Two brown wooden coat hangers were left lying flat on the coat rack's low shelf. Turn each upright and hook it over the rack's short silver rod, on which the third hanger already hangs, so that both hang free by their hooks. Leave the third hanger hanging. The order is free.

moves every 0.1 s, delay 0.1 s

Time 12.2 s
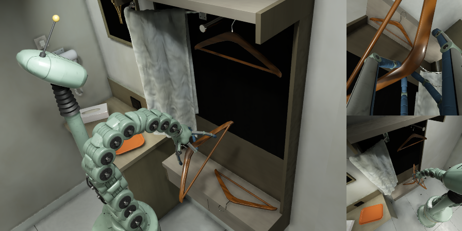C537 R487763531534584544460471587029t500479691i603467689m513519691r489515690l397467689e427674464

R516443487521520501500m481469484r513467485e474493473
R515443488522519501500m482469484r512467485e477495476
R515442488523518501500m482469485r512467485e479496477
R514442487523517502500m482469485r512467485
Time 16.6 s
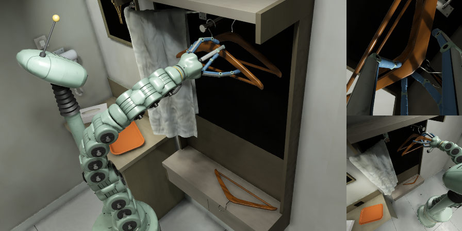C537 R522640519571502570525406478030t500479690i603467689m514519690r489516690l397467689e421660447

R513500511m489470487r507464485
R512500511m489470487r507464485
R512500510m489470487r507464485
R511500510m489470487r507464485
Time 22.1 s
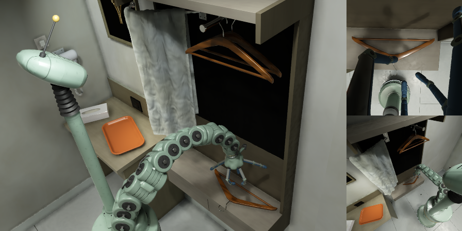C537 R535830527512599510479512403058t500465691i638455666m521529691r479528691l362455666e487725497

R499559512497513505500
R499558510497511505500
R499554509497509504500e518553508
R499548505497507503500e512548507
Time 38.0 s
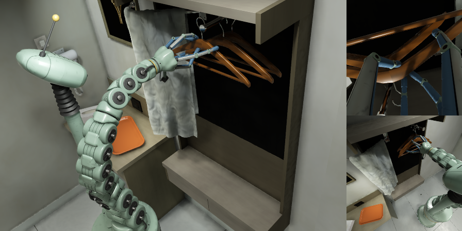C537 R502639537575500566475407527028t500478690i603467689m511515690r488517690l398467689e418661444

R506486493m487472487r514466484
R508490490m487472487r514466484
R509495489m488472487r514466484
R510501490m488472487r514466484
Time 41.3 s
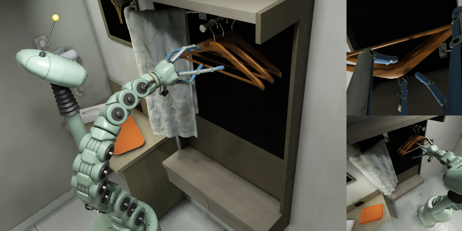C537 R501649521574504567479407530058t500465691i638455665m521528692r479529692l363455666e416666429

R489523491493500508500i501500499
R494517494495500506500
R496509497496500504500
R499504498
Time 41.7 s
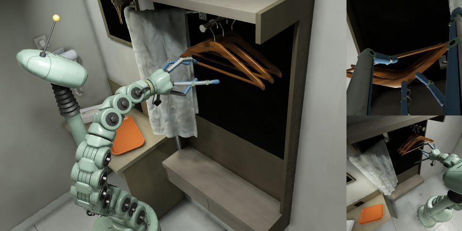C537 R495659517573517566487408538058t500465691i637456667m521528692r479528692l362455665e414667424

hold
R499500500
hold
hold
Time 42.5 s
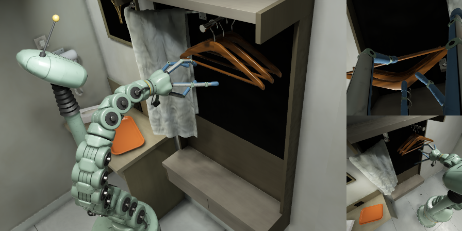C537 R495660517573520565489409540058t500465691i636456668m521528692r479528692l362455665e414667424

hold
hold
hold
hold
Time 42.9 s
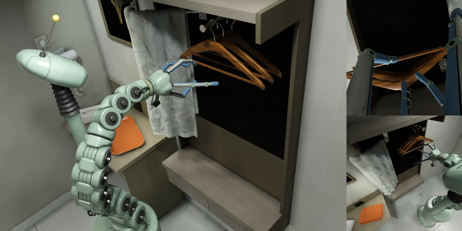C537 R495660517573520565489409540058t500465691i636456668m521528692r479528692l362455665e414667424

hold
hold
hold
hold
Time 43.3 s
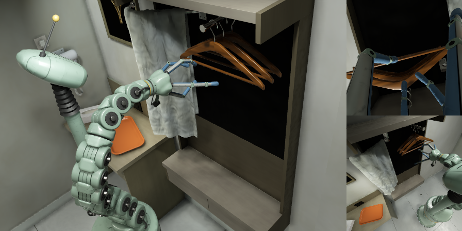C537 R495660517573520565489409540058t500465691i636456668m521528692r479528692l362455665e414667424

done
